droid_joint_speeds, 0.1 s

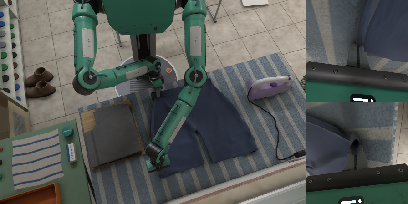R joints 84 2 -121 118 41 -78 28, 398 69 840, 46 11 -88, -86 -21 -47, 4. L joints 75 0 -95 35 68 -62 57, 830 49 837, 34 8 -94, -24 97 -1, 3. Torso joints 675. Base. Camera 934 19 2037, -38 2 -93, 6 100 -1

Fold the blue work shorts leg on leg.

[0.14, -0.08, -0.07, 0.06, -0.02, -0.02, -0.26, 0.95, 0.12, 0.16, 0.07, 0.30, 0.02, -0.15, 0.02, 0.95, 0.001, 0.000, 0.000, 0.00]
